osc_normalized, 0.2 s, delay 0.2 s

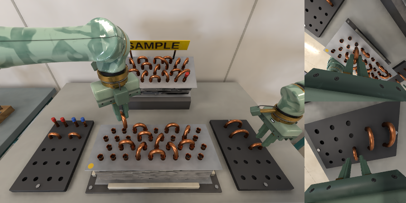R 473 -417 79, -1 0 -100, 100 2 -1, 26. L 462 90 224, 0 0 -100, 51 -86 0, 12. Base. Head 0 41. Camera 174 0 525, 76 0 -65, 0 -100 0

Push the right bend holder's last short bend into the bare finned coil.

[-0.004, -0.001, -0.003, 0.000, 0.000, 0.000, 0.54, 0.001, 0.001, -0.003, 0.000, 0.000, 0.000, 1.00, 0.000, 0.000, 0.000, 0.000, 0.000]
